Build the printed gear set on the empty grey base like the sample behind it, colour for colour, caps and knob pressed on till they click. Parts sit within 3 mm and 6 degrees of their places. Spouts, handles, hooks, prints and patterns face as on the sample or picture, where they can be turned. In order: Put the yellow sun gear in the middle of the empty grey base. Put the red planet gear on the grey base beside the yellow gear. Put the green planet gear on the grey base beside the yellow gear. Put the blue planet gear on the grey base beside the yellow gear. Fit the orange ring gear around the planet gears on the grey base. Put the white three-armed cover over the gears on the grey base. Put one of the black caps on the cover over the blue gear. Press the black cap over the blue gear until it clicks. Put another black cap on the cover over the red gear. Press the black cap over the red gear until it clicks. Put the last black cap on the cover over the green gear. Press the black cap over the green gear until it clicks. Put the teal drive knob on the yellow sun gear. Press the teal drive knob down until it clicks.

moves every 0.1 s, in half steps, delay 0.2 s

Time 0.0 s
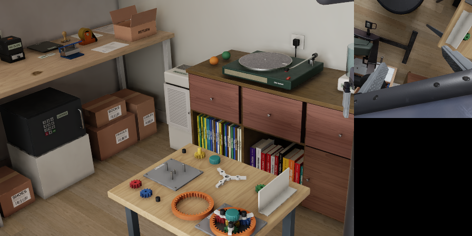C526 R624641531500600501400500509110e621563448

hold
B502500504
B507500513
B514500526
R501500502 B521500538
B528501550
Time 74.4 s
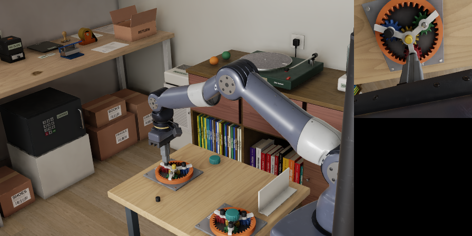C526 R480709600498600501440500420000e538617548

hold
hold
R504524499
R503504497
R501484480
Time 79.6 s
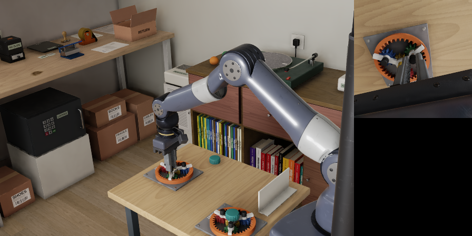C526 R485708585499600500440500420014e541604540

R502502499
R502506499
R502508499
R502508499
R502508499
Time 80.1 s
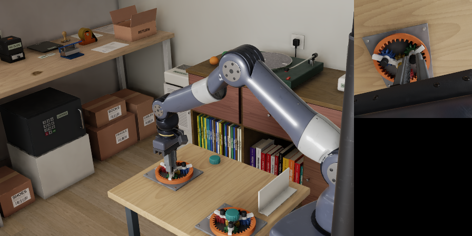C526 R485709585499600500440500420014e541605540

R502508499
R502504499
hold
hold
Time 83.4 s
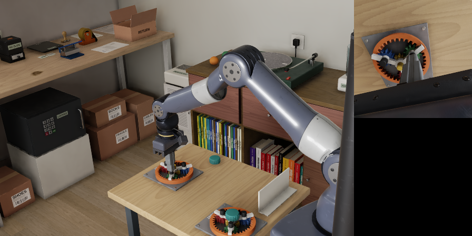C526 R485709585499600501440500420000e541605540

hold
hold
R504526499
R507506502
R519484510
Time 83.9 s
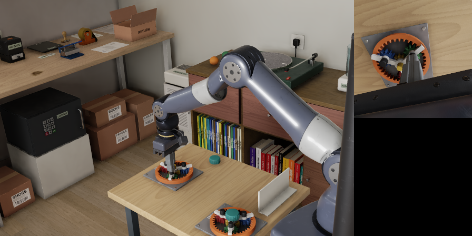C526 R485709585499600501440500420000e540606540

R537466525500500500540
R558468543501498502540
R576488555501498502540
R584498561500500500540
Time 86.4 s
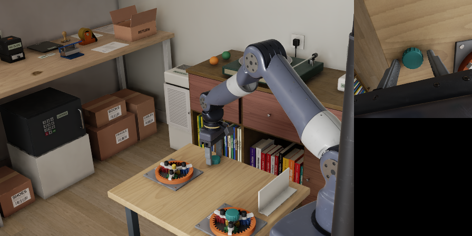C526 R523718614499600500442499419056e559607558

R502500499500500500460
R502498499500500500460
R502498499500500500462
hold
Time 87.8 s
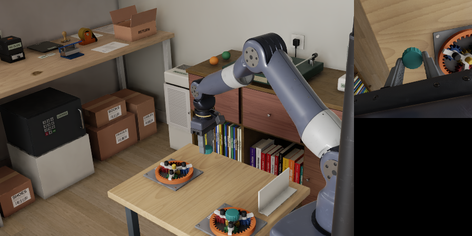C526 R513705609499600500440500420037e556601551

R414500453500508500500
R427502459501506502500
R451508471501504502500
R476514486
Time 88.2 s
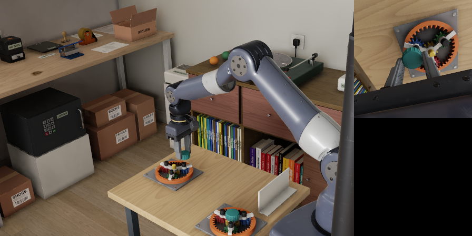C526 R494704598500600500435500424037e546605546

R492510496
hold
hold
hold
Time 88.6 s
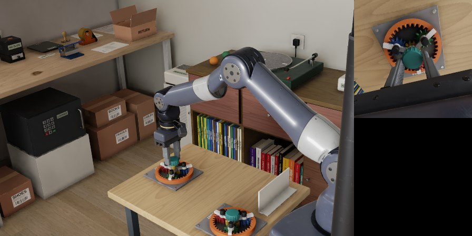C526 R486706595500600500433500425037e542608544

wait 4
R504500499
R504504500500502500500
R503508501
R502510499
R502510499
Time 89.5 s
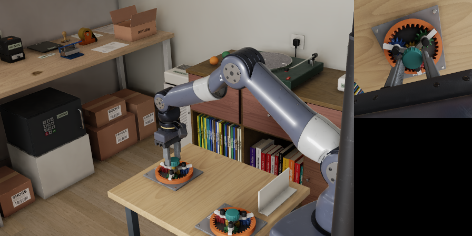C526 R486707595500600500433500426037e542608544

R502510499
R502506499
hold
hold
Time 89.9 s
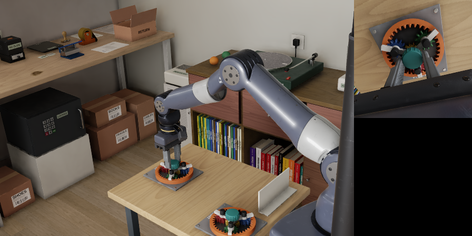C526 R486710595500600500433500426037e541609545

hold
R502498499500500500510
R502498499500500500508
hold
hold
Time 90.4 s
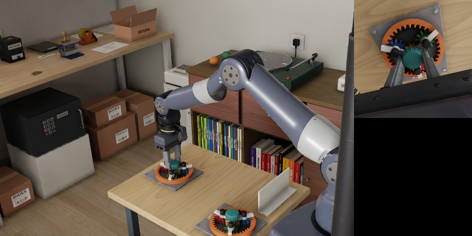C526 R486710595500600500433500426042e541609545

R502492499
R502480499
R504472499
R506476498
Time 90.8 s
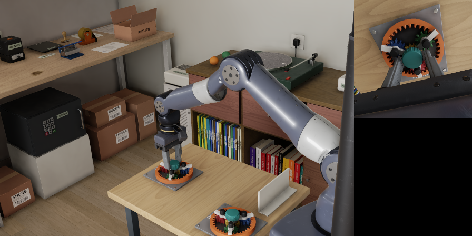C526 R486709595500600500433500426045e541609545

R507486495
hold
R502496499
R502498499500500500469
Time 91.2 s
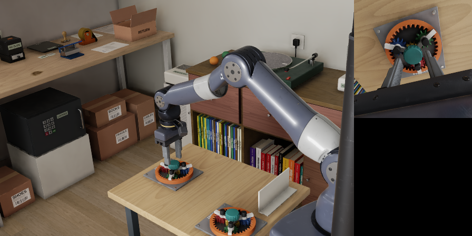C526 R487705594500600500433500426045e543607544

hold
hold
hold
hold
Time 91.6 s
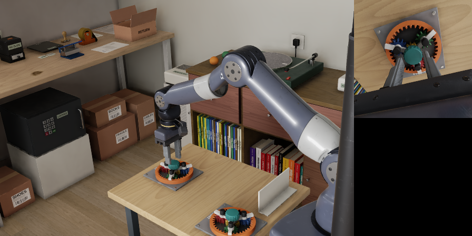C526 R487705594500600500433500426034e543606544

hold
hold
R502506499
R502514499
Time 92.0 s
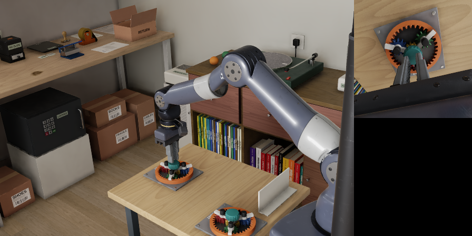C526 R487705594500600500433500426014e543606544

R502516499
R502516499
R504524499
R504532499
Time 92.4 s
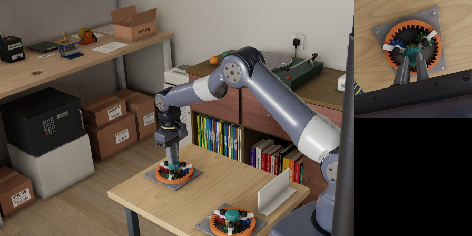C526 R487707594500600501433500426014e542607544

R504538499
R504544499
R504544499
hold
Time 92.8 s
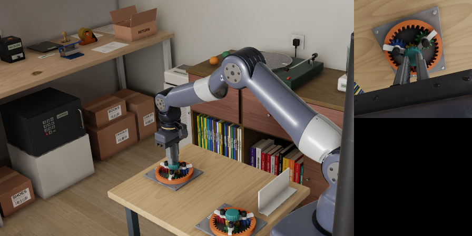C526 R487707594499600501433500426014e542608544

hold
R504524499
R504504499
R504476499
R504446499500500500540
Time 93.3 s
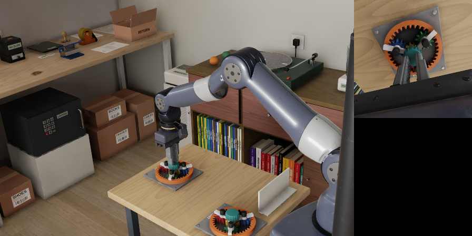C526 R487707594499600501433500426014e542608544

R504424499501500502540
R509422495500500500540
R515424488500500500533
R519426482
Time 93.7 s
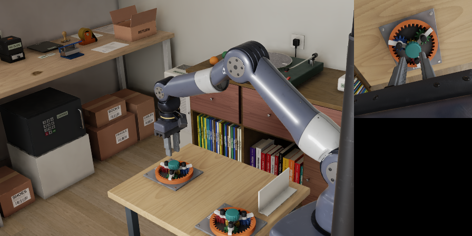C526 R487695594499600500433500426032e544603542

R531438474
R539454467
R536474470
R525492480
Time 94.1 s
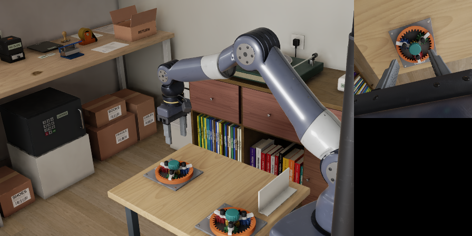C526 R492681589499600501433500426060e550593537

R513498489
hold
R502500499
hold
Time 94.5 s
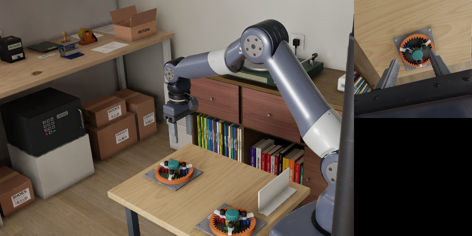C526 R496679586499600500433500426060e555587533

hold
R502498499
hold
hold
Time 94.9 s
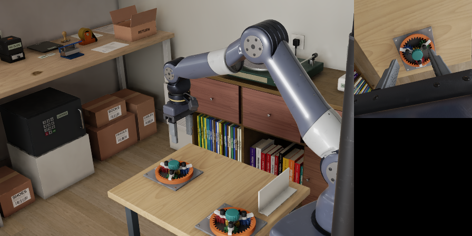C526 R496679586500600500433500426060e554587533

hold
hold
hold
hold
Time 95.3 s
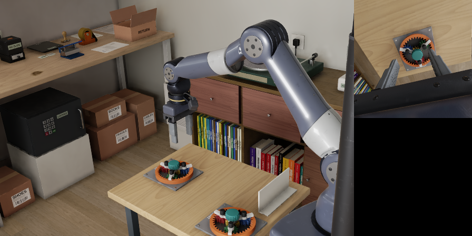C526 R496679586500600500433500426060e554587533

hold
hold
hold
hold
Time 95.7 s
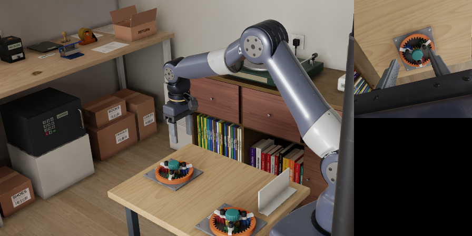C526 R496679586500600500433500426060e554587533

done
